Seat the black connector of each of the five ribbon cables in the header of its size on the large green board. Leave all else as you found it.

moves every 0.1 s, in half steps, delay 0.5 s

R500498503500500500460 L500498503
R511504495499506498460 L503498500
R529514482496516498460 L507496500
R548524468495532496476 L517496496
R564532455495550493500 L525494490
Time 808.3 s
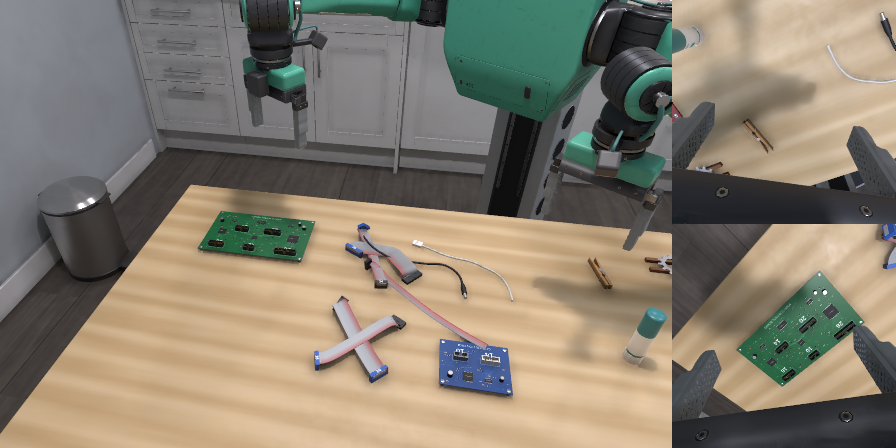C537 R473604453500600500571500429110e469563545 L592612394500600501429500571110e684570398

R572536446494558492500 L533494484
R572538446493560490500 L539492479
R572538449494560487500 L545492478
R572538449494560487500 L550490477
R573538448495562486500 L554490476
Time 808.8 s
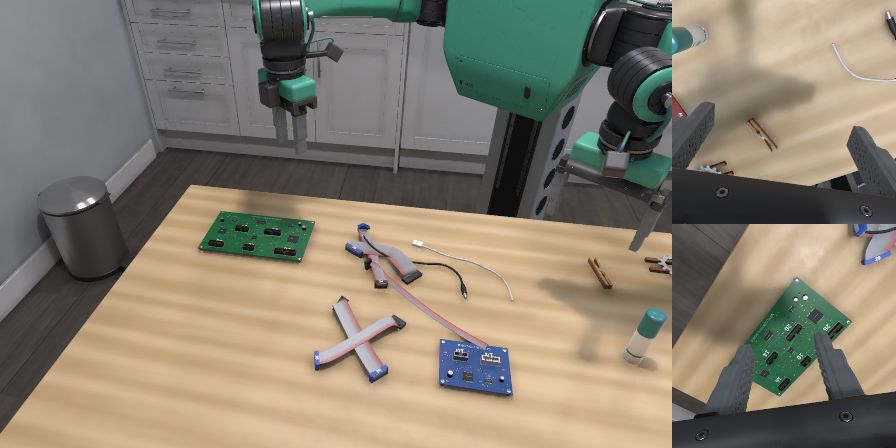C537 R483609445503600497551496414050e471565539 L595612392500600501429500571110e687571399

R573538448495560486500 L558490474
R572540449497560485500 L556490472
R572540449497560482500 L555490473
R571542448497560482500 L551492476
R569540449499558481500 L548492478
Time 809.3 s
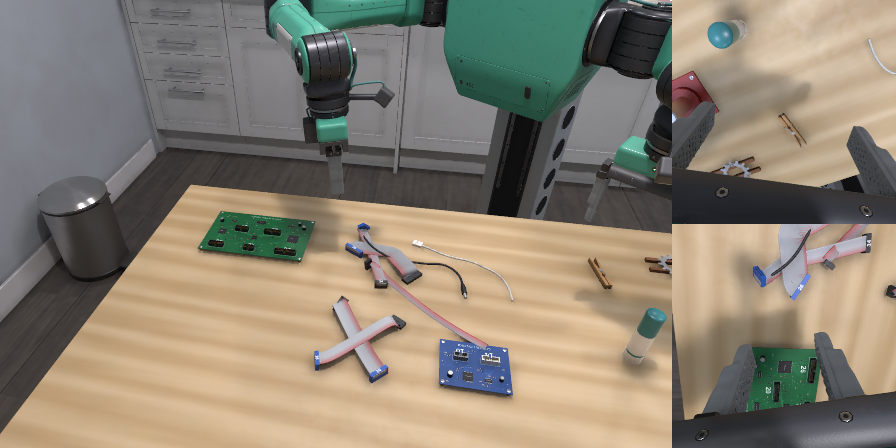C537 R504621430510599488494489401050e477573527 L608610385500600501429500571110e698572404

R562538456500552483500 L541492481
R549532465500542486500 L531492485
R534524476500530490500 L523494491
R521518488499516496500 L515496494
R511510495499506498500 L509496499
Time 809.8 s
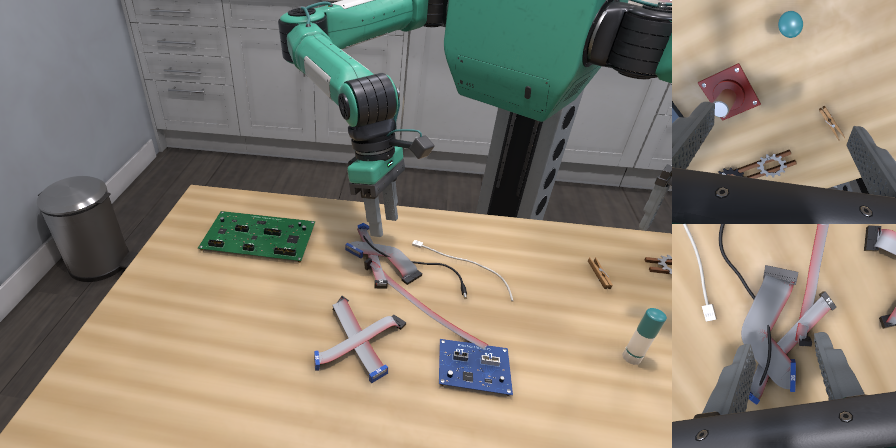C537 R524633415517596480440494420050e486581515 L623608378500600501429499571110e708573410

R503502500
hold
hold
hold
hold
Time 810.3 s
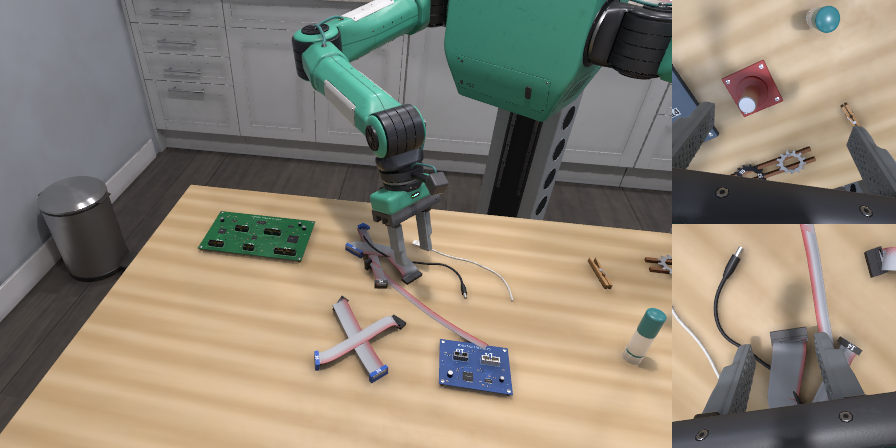C537 R533640408519595476422500438050e492586509 L629607374500600501429500571110e711573412

hold
R501496504 L499496506
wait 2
R500498503499500498495 L500496503
R498504501493500493500
R497512502484502487500
R497518502480502485500
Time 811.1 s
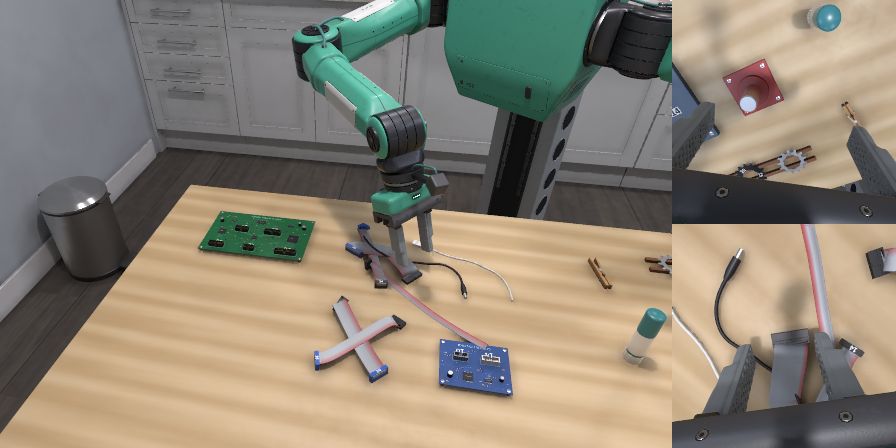C537 R533639408519595476422500437050e491586510 L629607375500600501429500571110e711573412

R496520501478502483500
R497522500478502483500
R500522500480502485500
R501516502487502489500
R498510501494500495500
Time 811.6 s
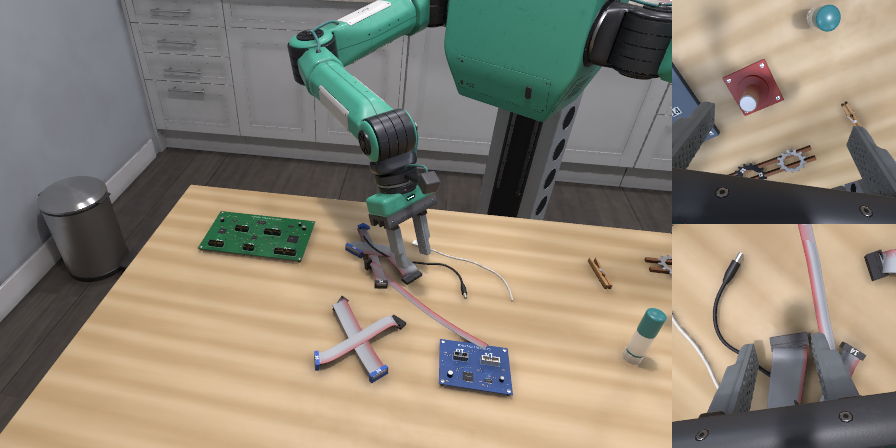C537 R532642408526590466421500438045e488591515 L629607375500600501429500571110e711573412

R501506502
R501502502499500498500
hold
hold
hold
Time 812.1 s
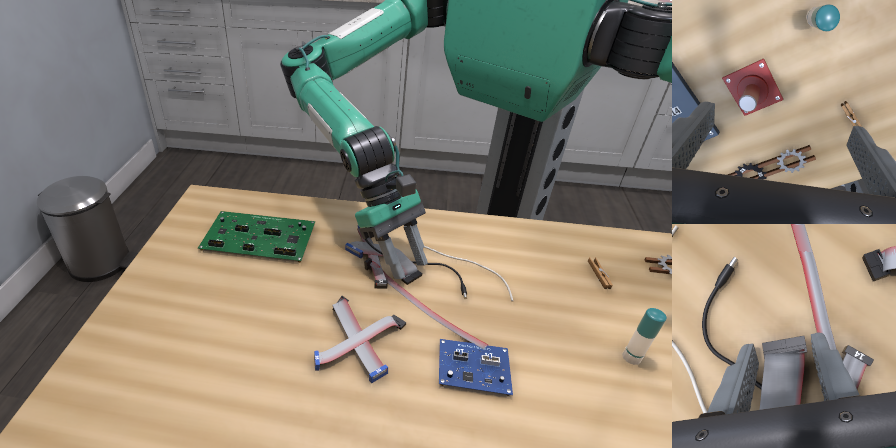C537 R532648408536581454421500439045e484601522 L629607375500600501429500571110e711573412

R500500503
R501504504
R501506504
R500504503
R500504503
R501506504
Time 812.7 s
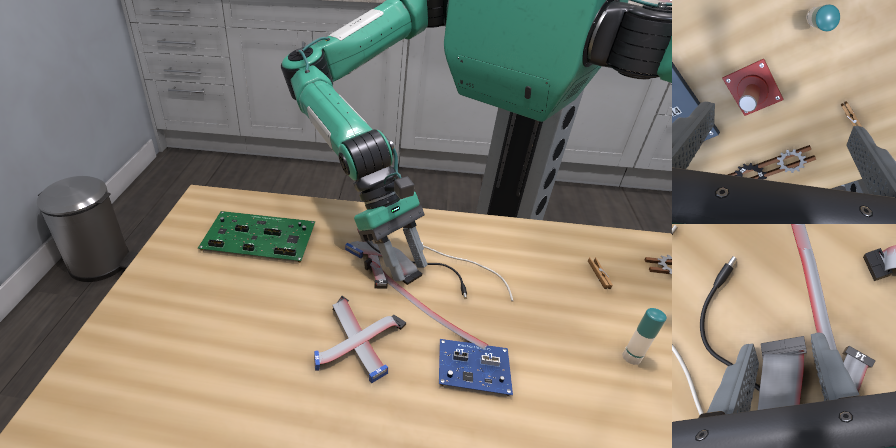C537 R532648407536581453421501439045e485602522 L629607375500600501429500571110e711573412

R500498503
hold
hold
hold
hold
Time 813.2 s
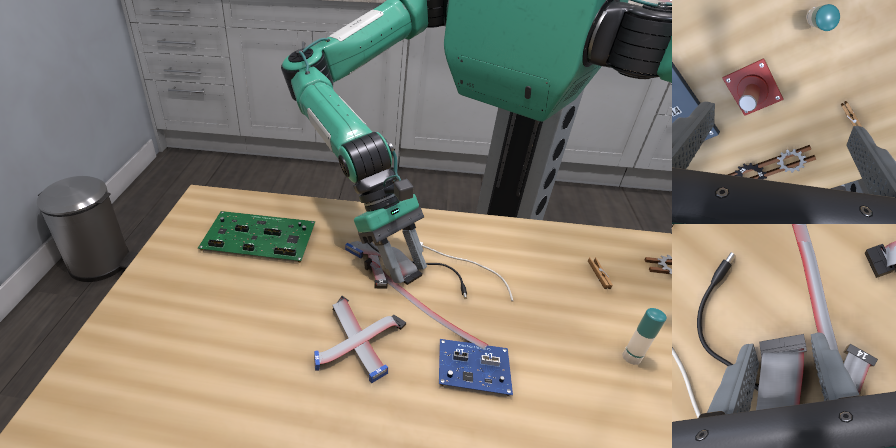C537 R532649408536581453421500439045e485602522 L629607375500600501429500571110e711573412

hold
R502500503500500500490
hold
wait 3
R500500503500500500497
hold
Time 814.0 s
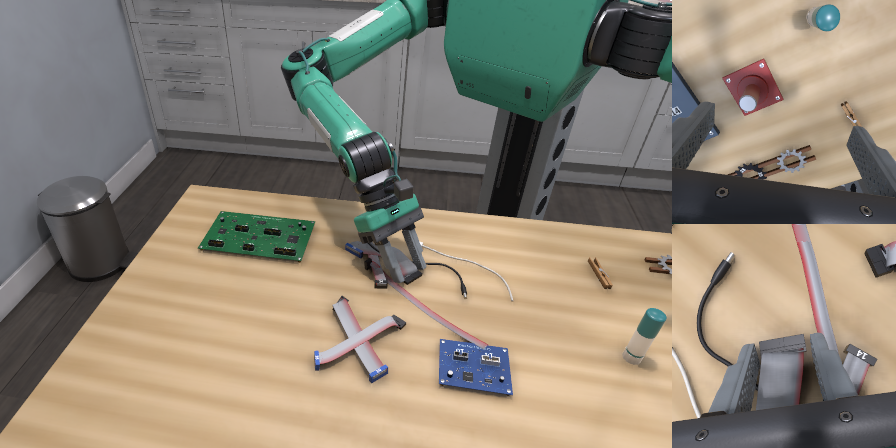C537 R532649408536581453421500439037e485602522 L629607375500600501429500571110e711573412

hold
R501494502500494514500
R501488502502488530500
R502484503504482544500
R502484503507478554500
R502486503510476556500
R502488503512474555500
R505490504514474554500
R506490505518474553500
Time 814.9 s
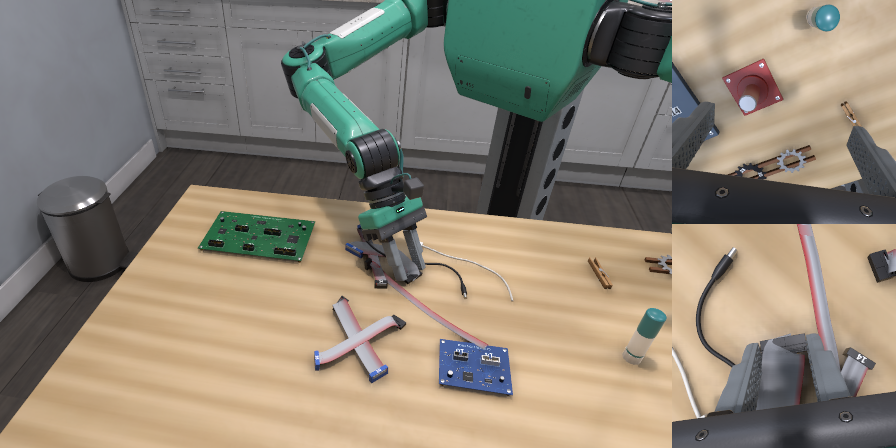C537 R532648408526586456426489434037e486595518 L629607375500600501429500571110e711573412

R508494504523474553500
R508498504524474551500
R508502504526476550500
R505504504527476549500
R505506504529476548500
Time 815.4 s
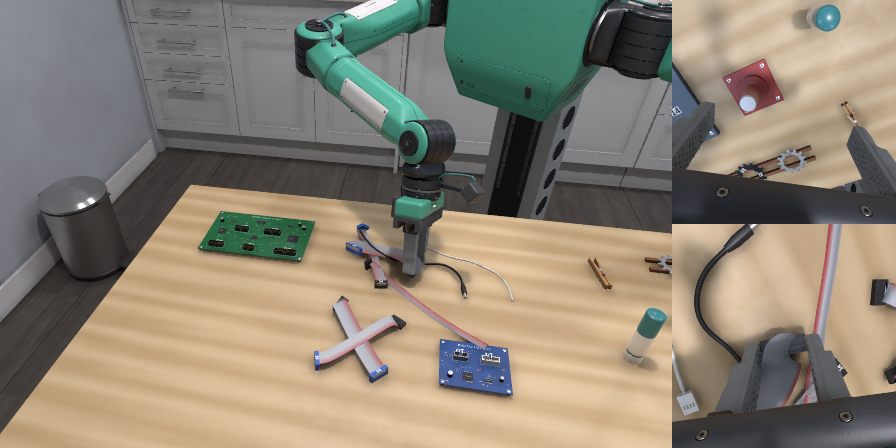C537 R533646408487594467457465417037e496579504 L629607375500600501429500571110e711573412

R502506503531480547500
R502506503528484539500e571518465
R502508503524488530500e550534477
R501510504517492520500e535532487
R502510503508496511500e525524490
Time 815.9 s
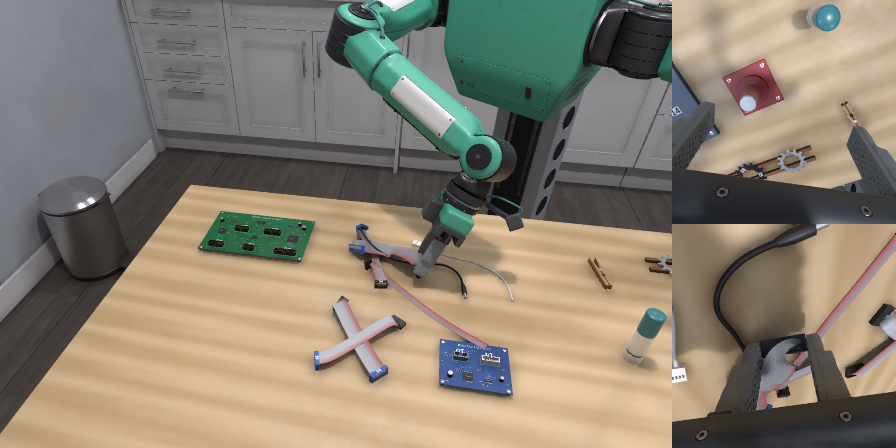C537 R535646408448584482496476403037e516572491 L629607375500600501429500571110e711573412

R500508503503498505500
hold
hold
hold
hold
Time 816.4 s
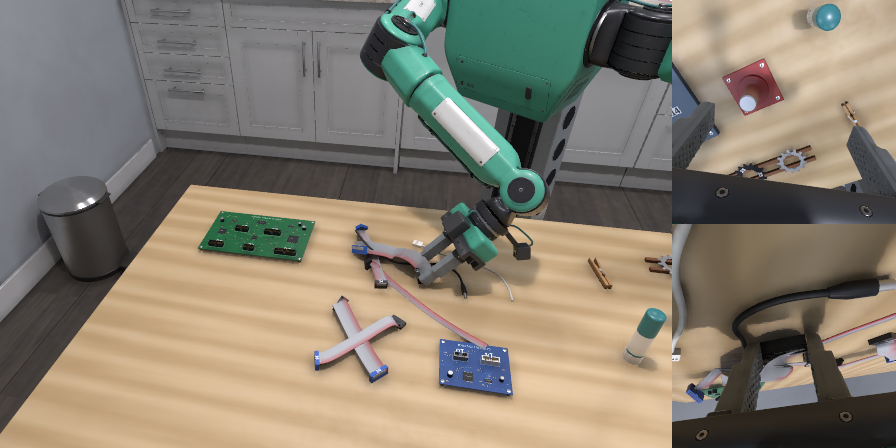C537 R535648408427567491512499401037e529577486 L629607375500600501429500571110e711574412

R505508504499500488500
R511508505501500477500
R512510506504500460500
R512508506505500448500
R511506505504500443500
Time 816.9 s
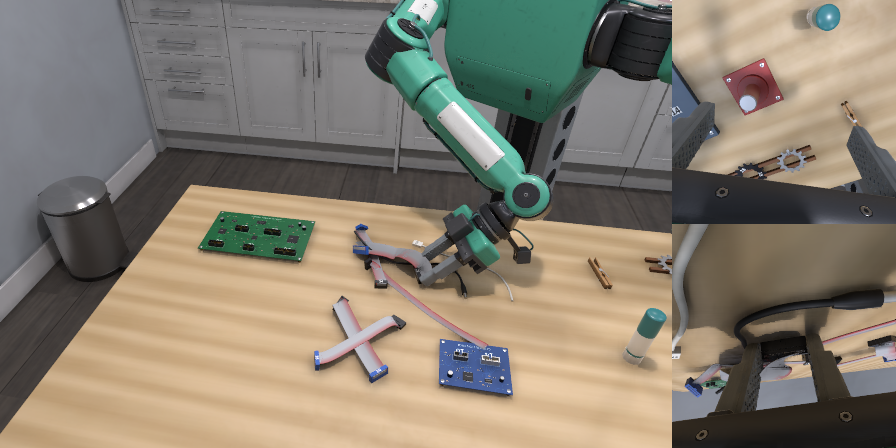C537 R535649408425566491512501401037e529577485 L629607375500600501429500571110e711574412

R508504504506500442500
R505504504507500444500
R502502503505502445500
R502502503505502445500
R502500503505500445500
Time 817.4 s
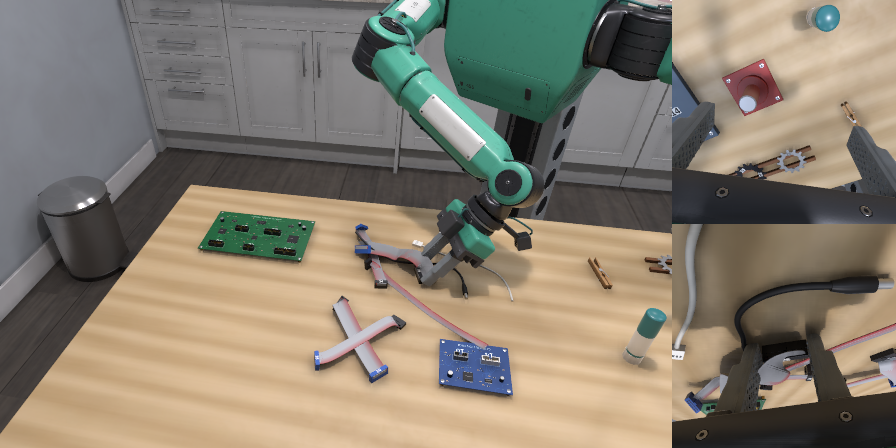C537 R537649409448585494513500401037e518578490 L629607375500600501429500571110e711574412

R504500502505500445500
R504502502506502449500
R502502503504502468500
hold
hold
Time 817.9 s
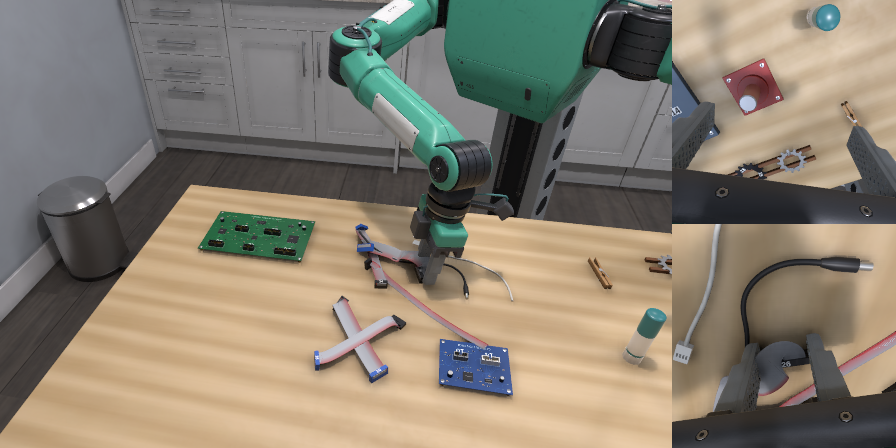C537 R538649409497600500513500401037e507586497 L629607375500600501429500571110e711574412

hold
R501498504500502500490
R499490506
R496478508500508500500
R491466511501514502500
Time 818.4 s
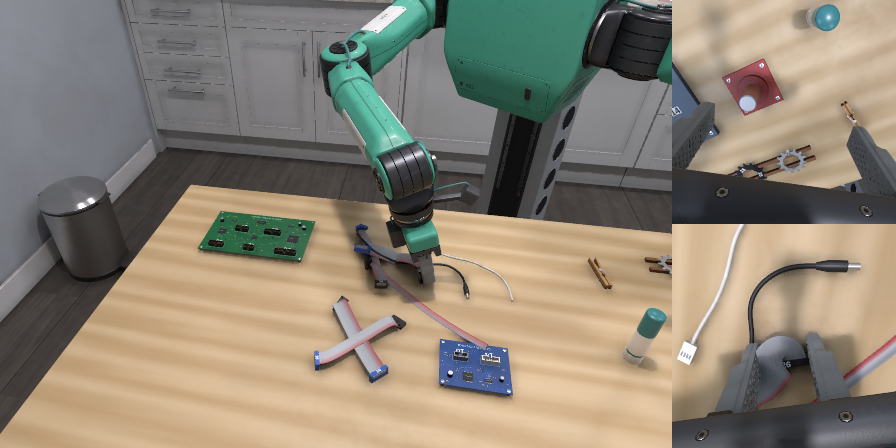C537 R538649409525597503513500401037e506591498 L629607375500600501429500571110e711574412

R486454515502522503500
R481446518502530506500
R475440523502538506500
R468436528502542506500
R464438533502542506500
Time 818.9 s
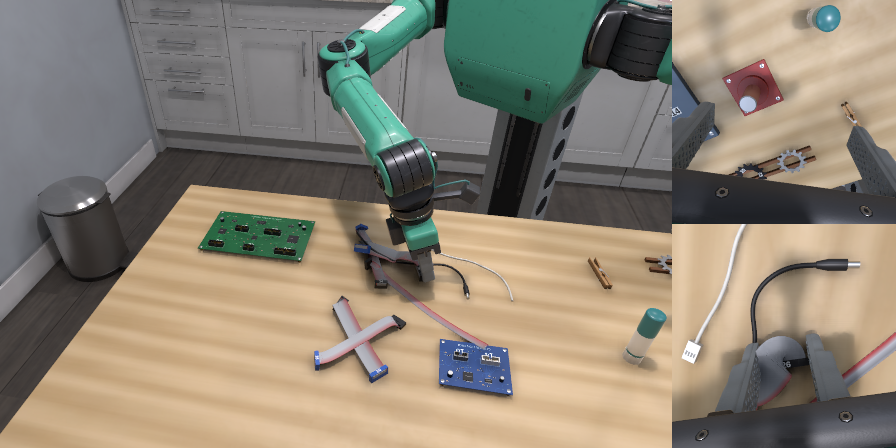C537 R538646410525597503509501400036e503589500 L629607375500600501429500571110e711574412

R461442535503542505500
R455448537502544503500
R450454540501544504500
R447462543501542504500
R445470544500542503500
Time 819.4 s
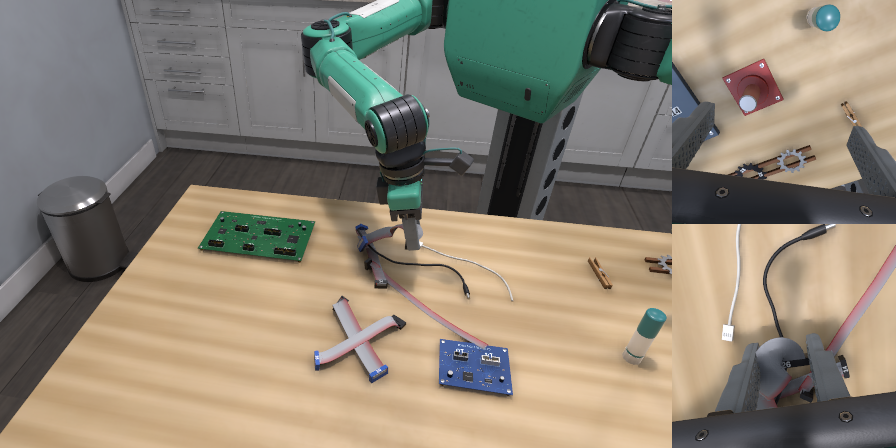C537 R531631415519598497475502403036e493579507 L629607375500600501429500571110e711574412

R442476546500544503500
R440480547498544504500
R439482546497544502500
R439486546497544500500
R439488546497542500500
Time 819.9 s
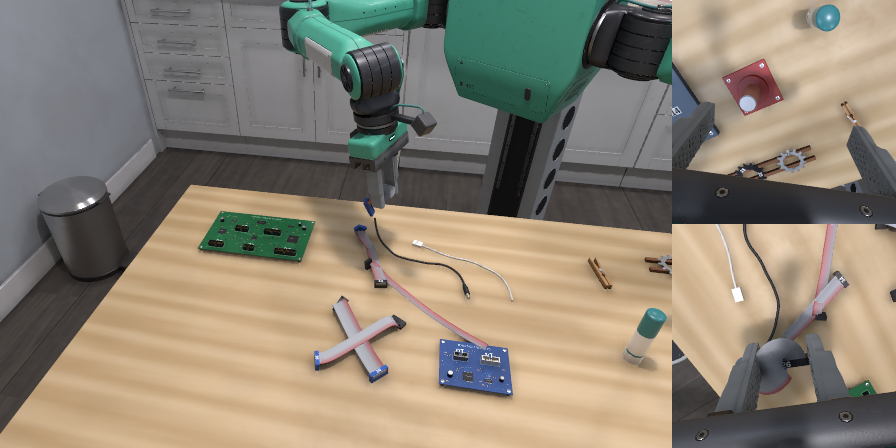C537 R517618425513599491438501422036e481572520 L629607375500600501429500571110e711574412

R441490544496542501500
R447494540496538501500
R454496535497530500500
R467496526498518501500
R480496517
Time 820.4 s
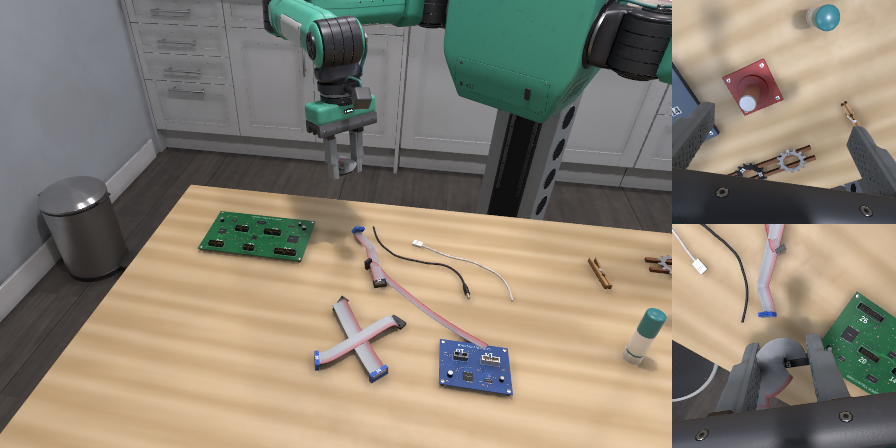C537 R500614437506599484411499455036e472569537 L629607375500600501429500571110e711574412

R490498510500502500500
hold
hold
hold
hold
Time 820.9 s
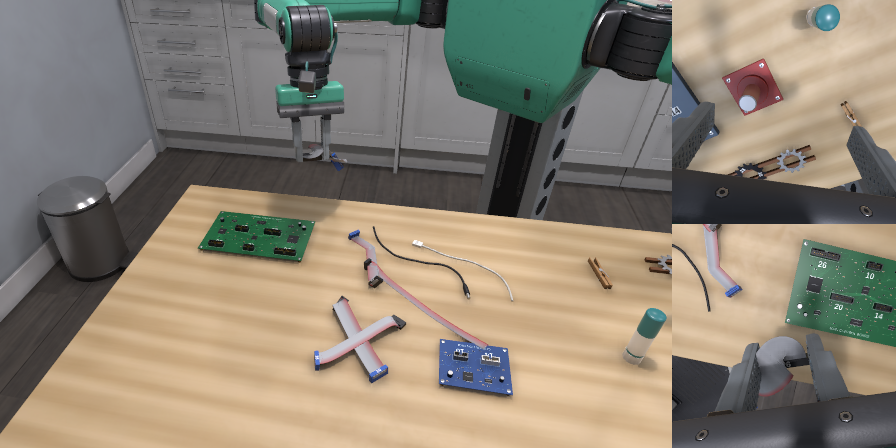C537 R488612446501598480402497481036e467569547 L629607375500600501429500571110e711574412

hold
hold
hold
hold
hold
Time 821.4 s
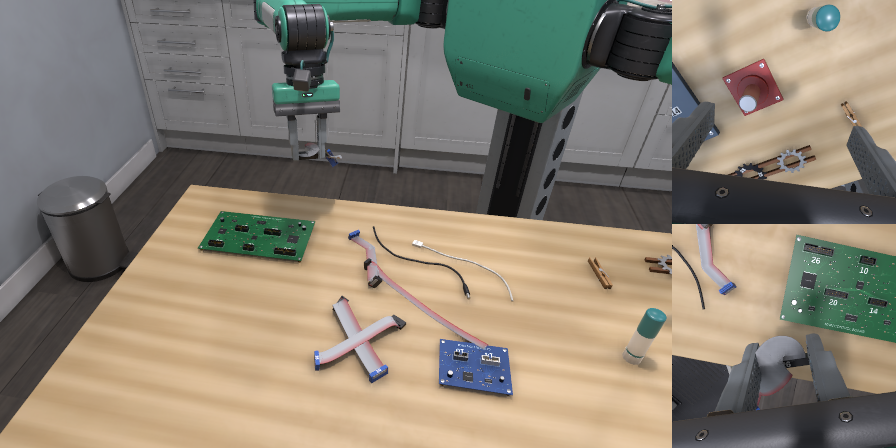C537 R487612446501598480402497481036e467569548 L629607375500600501429500571110e711574412

hold
hold
hold
hold
R490512485497508500500
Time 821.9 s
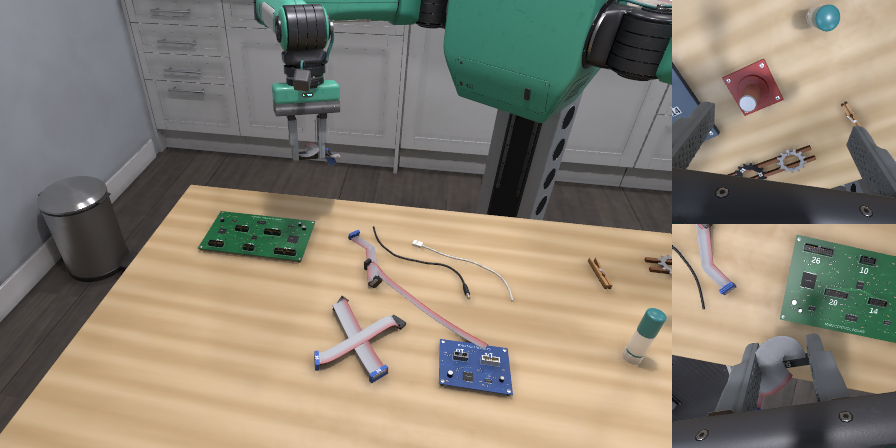C537 R487612446501598480402497481036e467569548 L629607375500600501429500571110e711574412

R480530465497516500500
R473548448494522499500
R469558439493528500500
R467566440492530499500
R470570448492528499500
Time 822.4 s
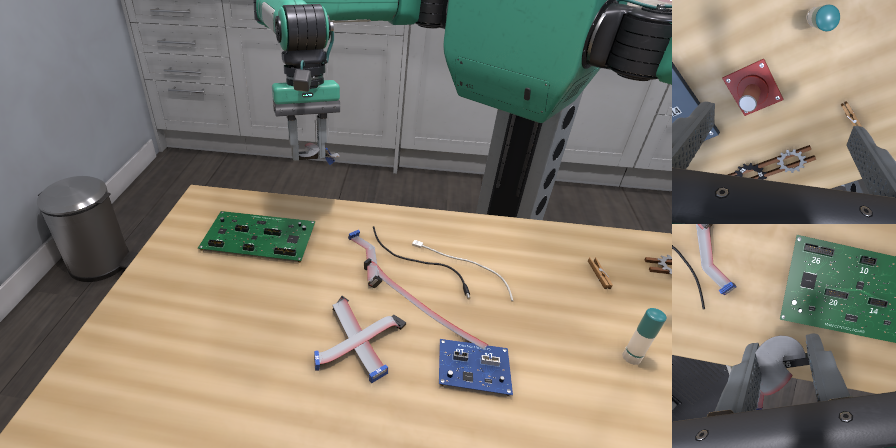C537 R487613446501598480402497482036e468570547 L629607375500600501429500571110e711574412

R479564463493524500500
R487552478494518499500
R492538489494510499500
R498526497497504500500
R500514500
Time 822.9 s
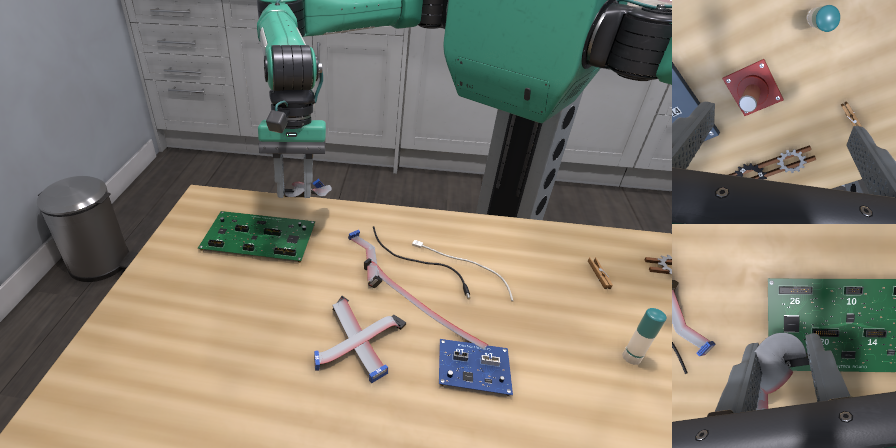C537 R479629430498597476400499506036e472579535 L629607375500600501429500571110e711574412

R501506502500502500500
R500502503
R500500503
hold
hold
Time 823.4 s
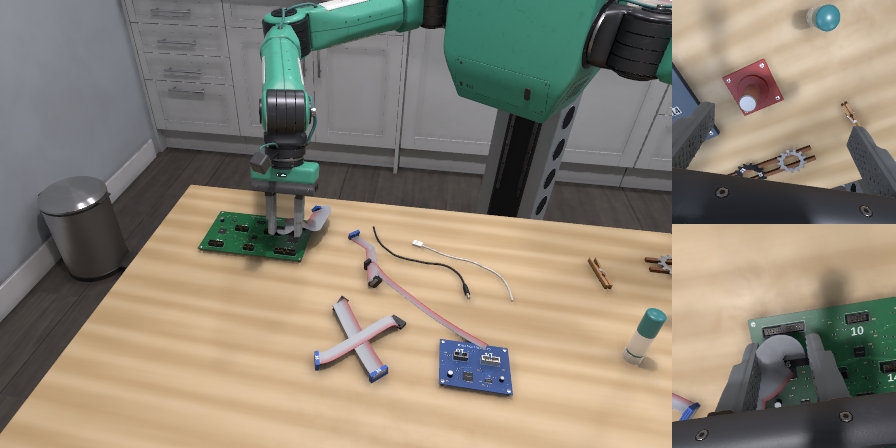C537 R476641425495596473402500518036e474584533 L629607375500600501429500571110e711574412

hold
hold
R500500497489500505500
R499502491479500508500
R496502491476500507500
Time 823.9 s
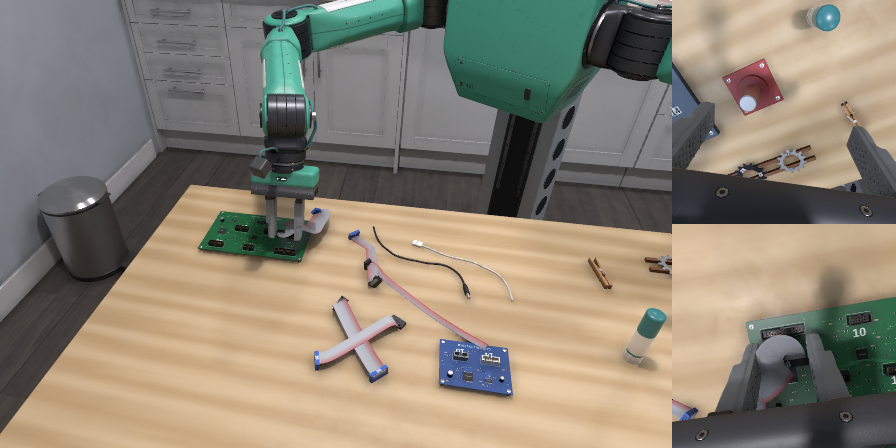C537 R476641425495596473402500518036e474584533 L629607375500600501429500571110e711574412

R495502489476500507500
R496502488475502510500
R496502488477502509500
R500504493485500506500
R500504500494500502500
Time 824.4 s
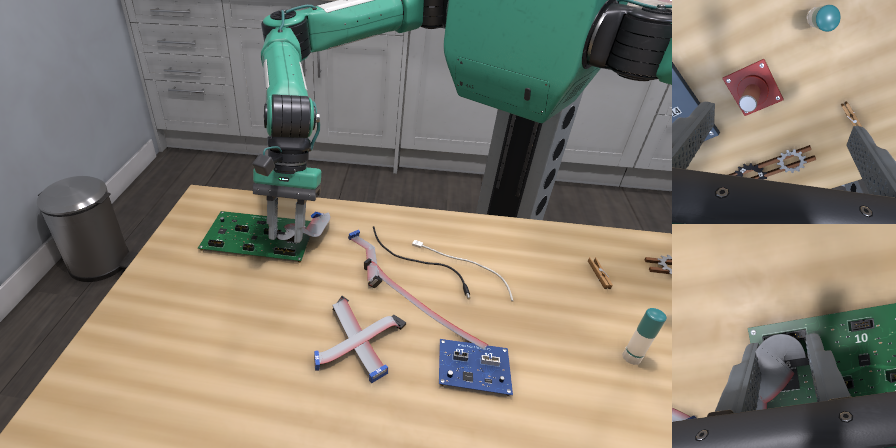C537 R476642423491593464402498519036e472586537 L629607375500600501429500571110e711574412

R498502504
R498502504
R501502504
R502504506503500500500
R502506506512500496500
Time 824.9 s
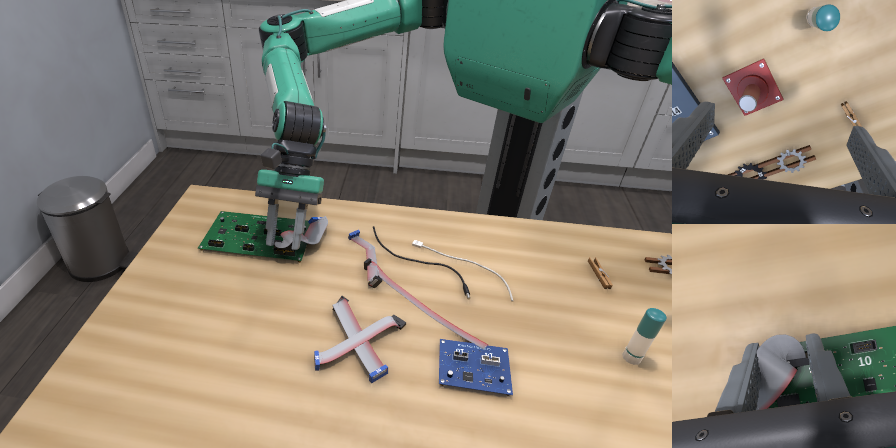C537 R475643420485584447402495520036e471590541 L629607375500600501429500571110e711574412

R502508503524500493500
R500510500529498489500
R500510500531498488500
R500510500526500492500
R500510500520500493500
R500512500512500496500
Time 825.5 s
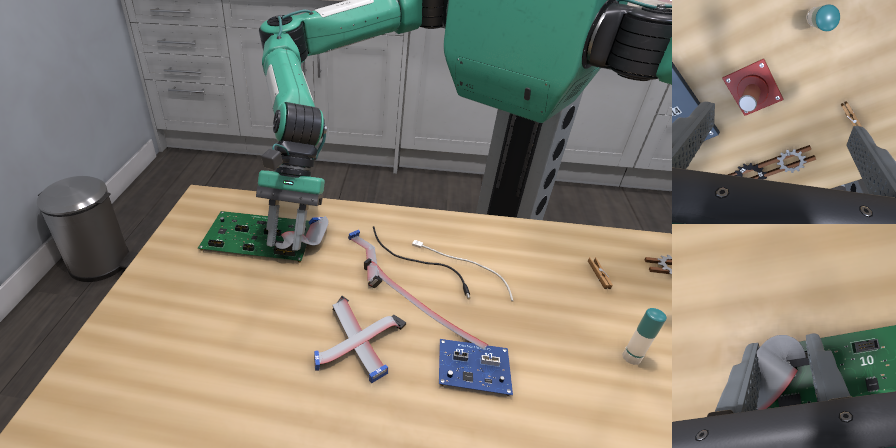C537 R475644420487587452402496520036e472588537 L629607375500600501429500571110e711574412

R500514500
R500514500502500499500
hold
hold
R500520500
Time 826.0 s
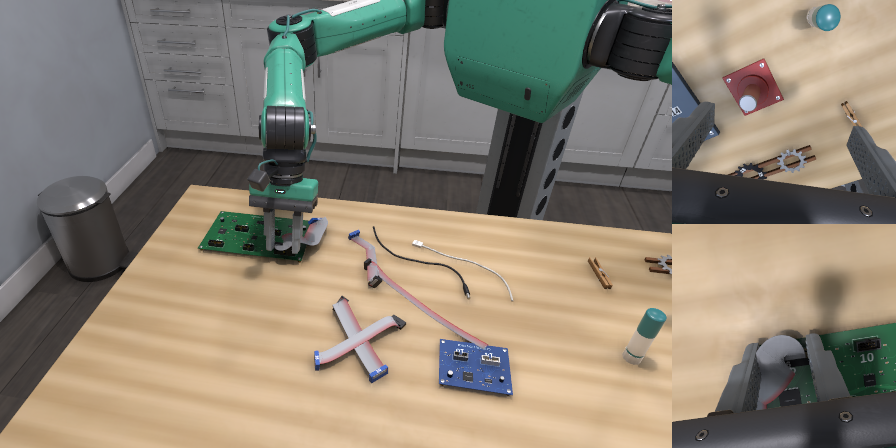C537 R475645420495596474402500518036e478586527 L629607375500600501429500571110e711574412

R500524500
R500528500
R500530500
R500530500
R501528502
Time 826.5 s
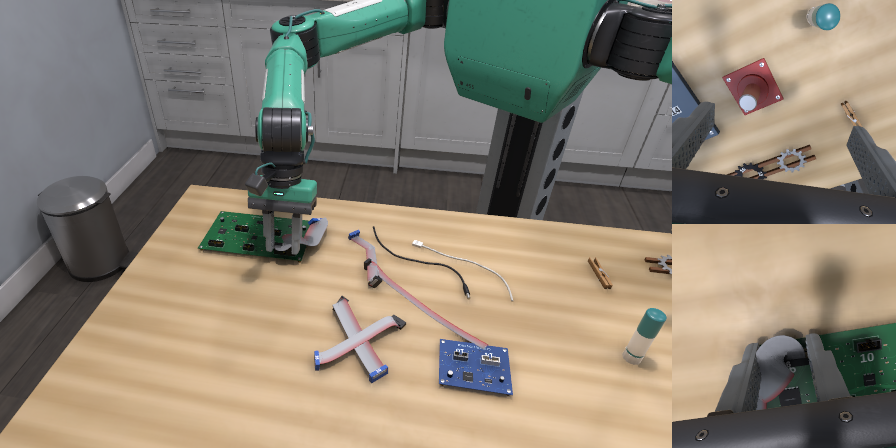C537 R475645420495597476402500518036e478586526 L629607375500600501429500571110e711574412

R501516502
R501506502500500500510
R501502502500500500506
hold
hold
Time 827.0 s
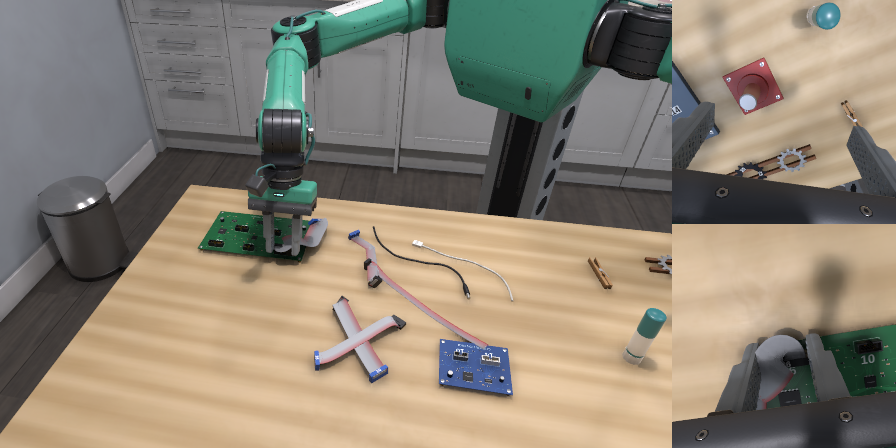C537 R475645419495597475402500518036e478586526 L630607375500600501429500571110e711574412

R501492504
R500484503
R500476503
R501480504
R501492509500500500482
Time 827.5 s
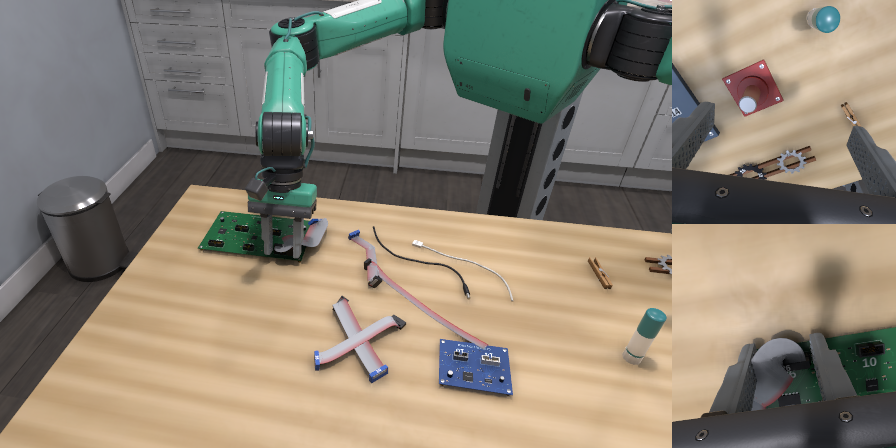C537 R475646419495597476402500518042e478586526 L629607374500600501429500571110e711574412

R501498509497500500500
hold
R501500504
hold
R501504502
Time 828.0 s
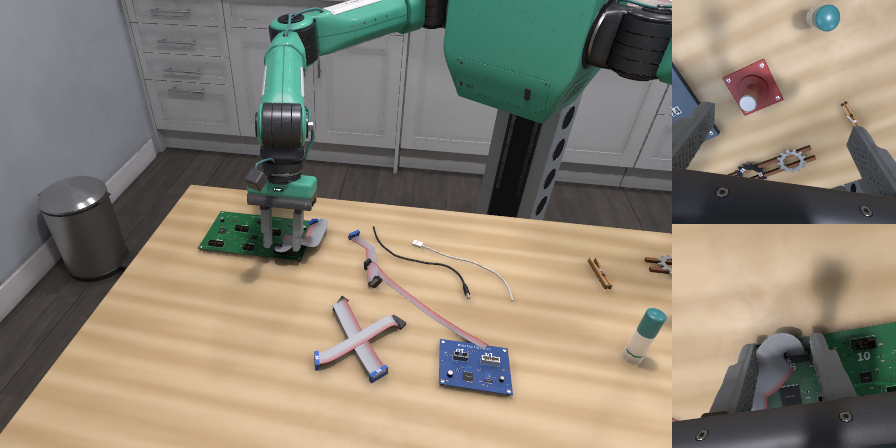C537 R475642420495597475402500518038e478585527 L629607375500600501429500571110e711574412

R500512503
R500520503
R500528503499500496500
R500540503500500493500
R501550502
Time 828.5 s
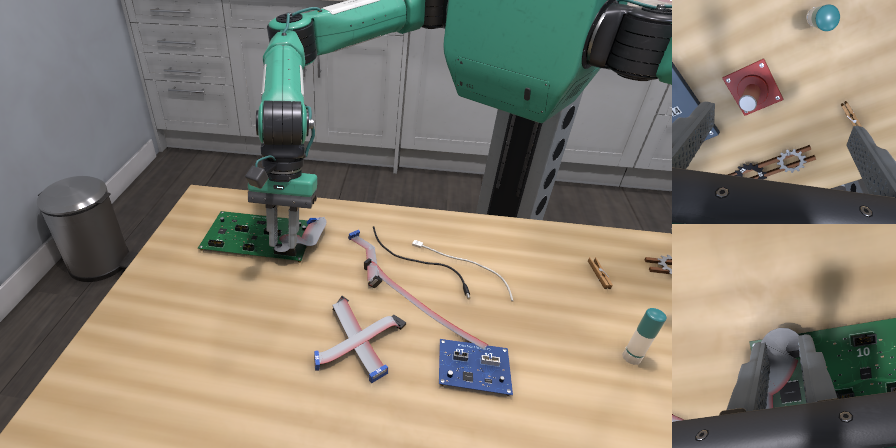C537 R475642420495597474402500518024e477585528 L629607375500600501429500571110e711574412

R500548500502500503500
R501548502505500511500
R498546501506500508500
hold
hold
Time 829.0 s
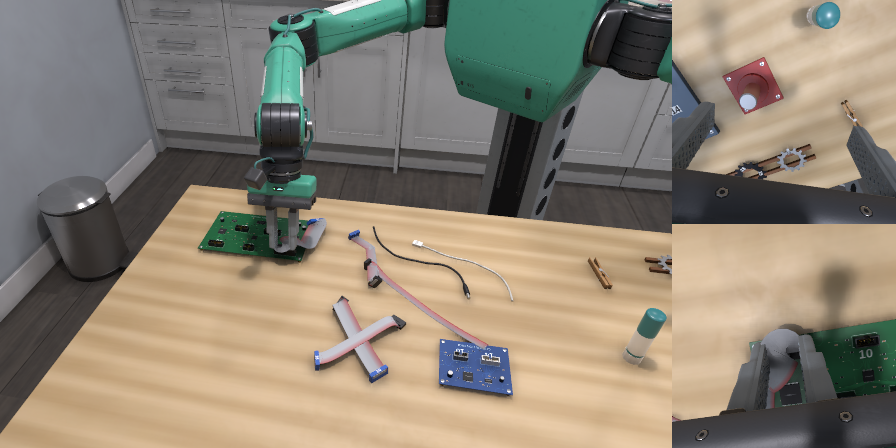C537 R475644420497596473402503518024e477587528 L630607375500600501429500571110e711574412

R506502498503510498500
R515462494504520492500
R536442485503536483500
R550446484504552475492
R558466481506558474500
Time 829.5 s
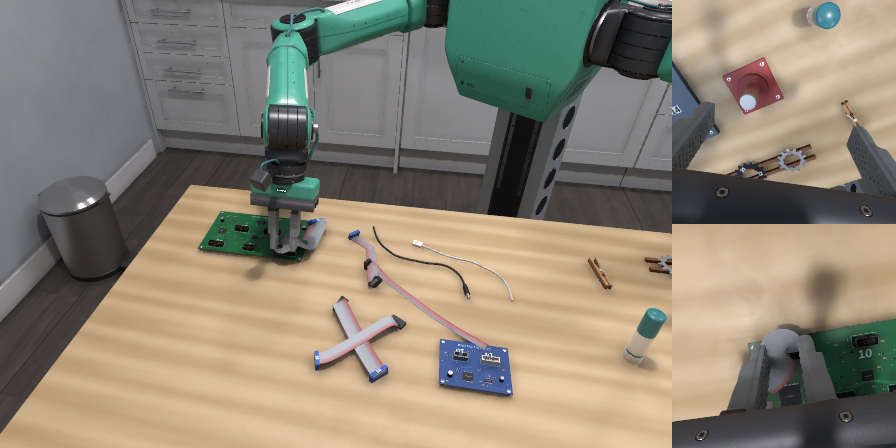C537 R475644420493596474402498518024e478586527 L630607375500600501429500571110e711574412

R557484480509558474500
R557494477510558473500
R559500476513558474500
R561502476516558474500
R560502477517558476500
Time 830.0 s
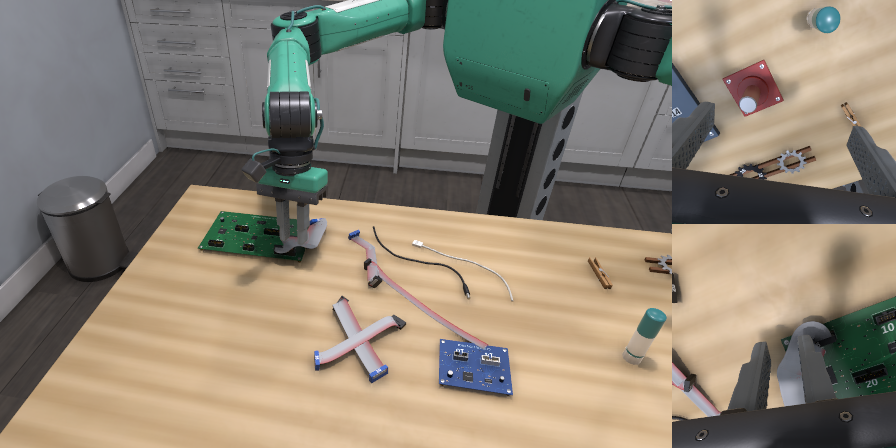C537 R484635416501598480414511549016e482582520 L630607375500600501429500571110e711574412

R558504478518556477500
R558506478518554477500
R549508483517548483500
R538510488514538488500
R526512492509524491500
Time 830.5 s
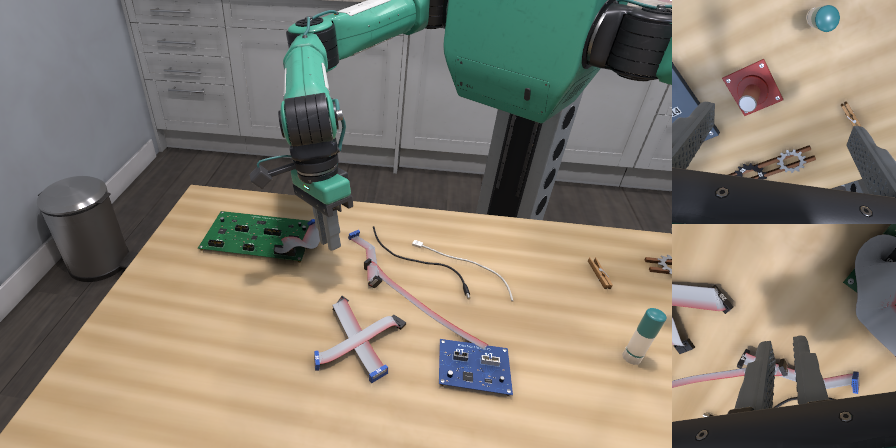C537 R500634409517598487458518589016e492583508 L629607375500600501429500571110e711574412

R515514497505512494500
R506508501
R504500502500502500500
hold
hold
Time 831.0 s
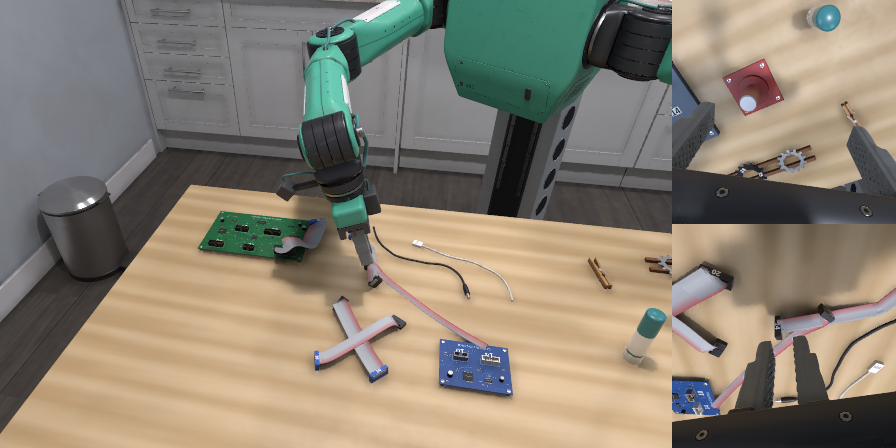C537 R513637403529596493503507600016e502586501 L629607375500600501429500571110e711574412

R500508503494500485500
R500518500490502468500
R503524500491504460500
R507520500490504458500
R510516500492504471500
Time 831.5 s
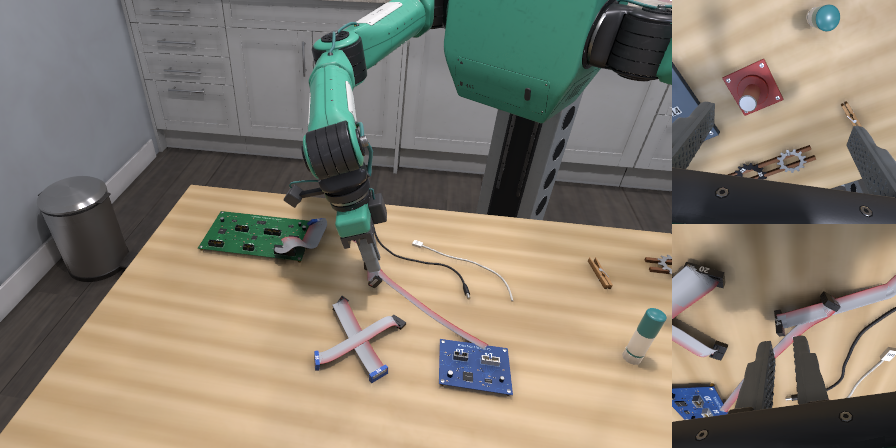C537 R515638403530595493508505600016e503586500 L629607375500600501429500571110e711574412

R508510501495502486500
R507504503498500494500
R504502502500500497490
hold
hold
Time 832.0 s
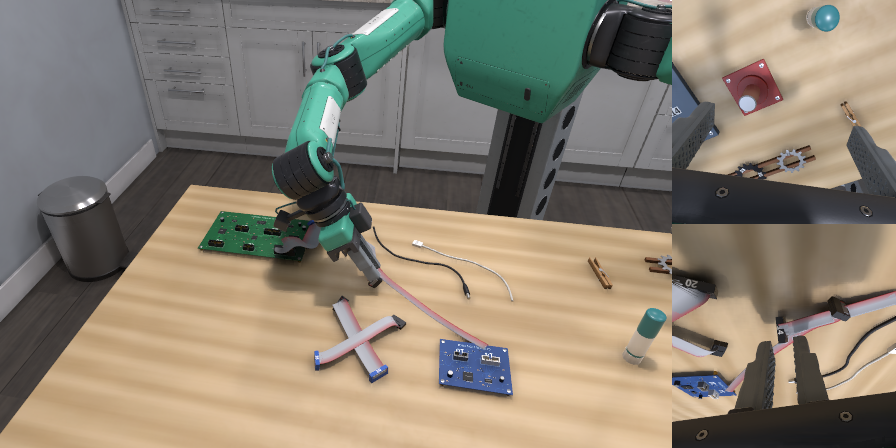C537 R516644402557581485513509599016e502596502 L629607375500600501429500571110e711574412

R501498504
R501498504498500501497
hold
hold
R501498504499500498507
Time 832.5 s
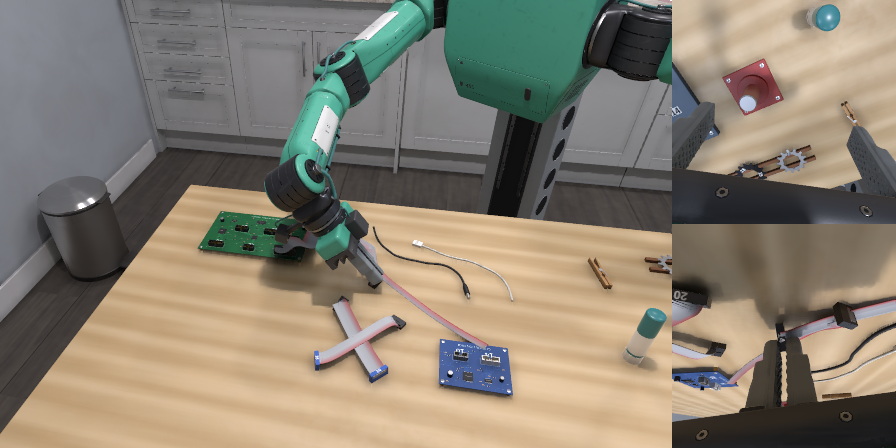C537 R517645402561578485513509599006e504597501 L629607375500600501429500571110e711574412

hold
R501498504500500500510
R501498504501500502508
hold
hold
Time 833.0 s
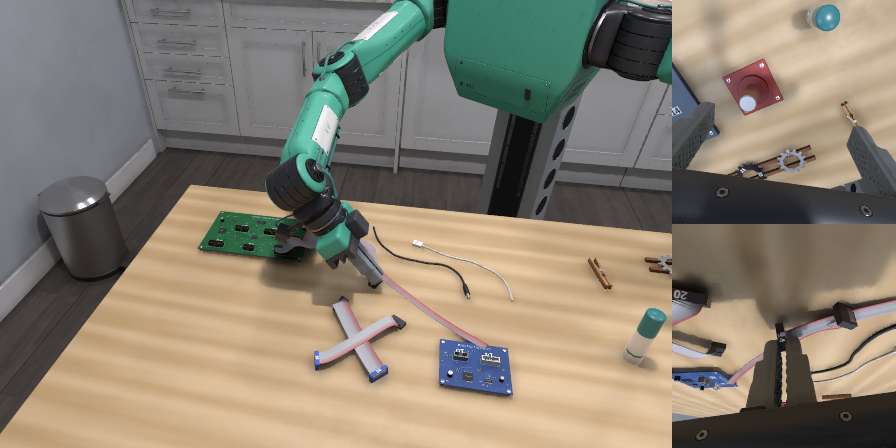C537 R517645402560578484513510599005e503598502 L629607375500600501429500571110e711574412

R501488504496498505500
R502470506492492513500
R498460511486484525500
R497460517481476538500
R496468522479472547503
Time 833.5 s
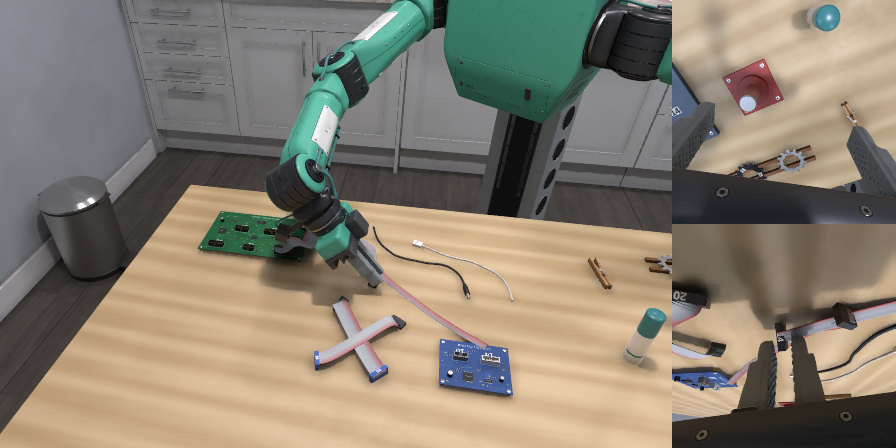C537 R517645402560578484513509599013e503597502 L629607375500600501429500571110e711574412

R495476528483468549500
R494486533486466549500
R495496535489466550500
R495502535491466550500
R495506535493466549500
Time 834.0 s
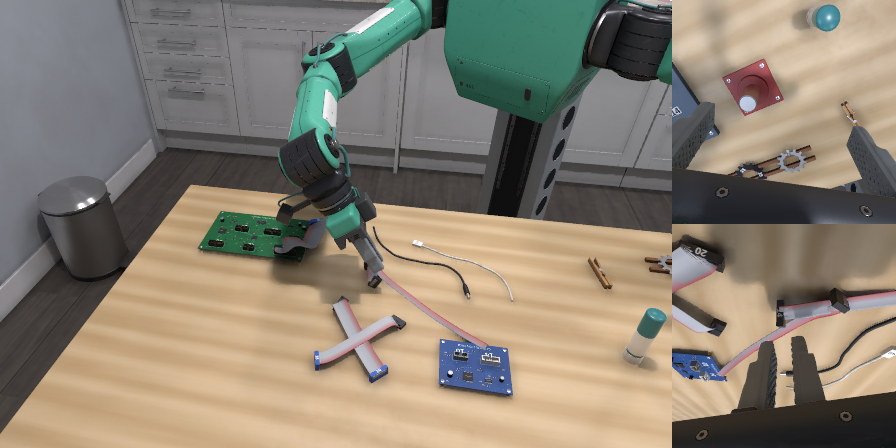C537 R516637404543588481495523597013e494591508 L629607375500600501429500571110e711574412

R495510531497470544500
R495512523499474537500
R499512516500480527500
R500514510500488517500
R500512507501494509500
